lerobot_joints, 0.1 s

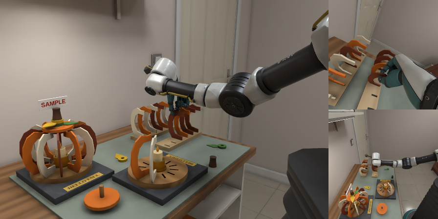R joints 39 40 49 -12 -91 99, 415 -711 143, 11 -16 -98, -55 -83 7, 0, tips 16 37 125, 16 57 126, 7 43 74, -10 40 66, -21 39 59. Torso joints 449. Base. Camera 279 320 422, 17 -95 -25, -98 -17 1
{"j1.pos": 39.3, "j2.pos": 40.5, "j3.pos": 48.6, "j4.pos": -11.9, "j5.pos": -90.8, "j6.pos": 99.1, "grip.pos": 0, "thumb_x.pos": 15.5, "thumb_y.pos": 36.7, "thumb_z.pos": 124.6, "index_x.pos": 16.3, "index_y.pos": 57.3, "index_z.pos": 125.5, "middle_x.pos": 6.5, "middle_y.pos": 43.1, "middle_z.pos": 74.1, "ring_x.pos": -9.7, "ring_y.pos": 40.1, "ring_z.pos": 66.0, "little_x.pos": -21.1, "little_y.pos": 39.4, "little_z.pos": 59.4, "t1.pos": 449.5, "forward.pos": 0.0, "left.pos": 0.0, "turn_left.pos": 0.0}

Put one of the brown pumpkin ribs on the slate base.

{"j1.pos": 39.3, "j2.pos": 40.5, "j3.pos": 48.6, "j4.pos": -11.9, "j5.pos": -90.9, "j6.pos": 99.1, "grip.pos": 0, "thumb_x.pos": 14.4, "thumb_y.pos": 41.7, "thumb_z.pos": 124.6, "index_x.pos": 16.2, "index_y.pos": 52.3, "index_z.pos": 125.6, "middle_x.pos": 6.5, "middle_y.pos": 43.1, "middle_z.pos": 73.8, "ring_x.pos": -9.7, "ring_y.pos": 40.7, "ring_z.pos": 65.7, "little_x.pos": -21.3, "little_y.pos": 39.6, "little_z.pos": 58.9, "t1.pos": 449.5, "forward.pos": 0.1, "left.pos": 0.1, "turn_left.pos": 0.0}
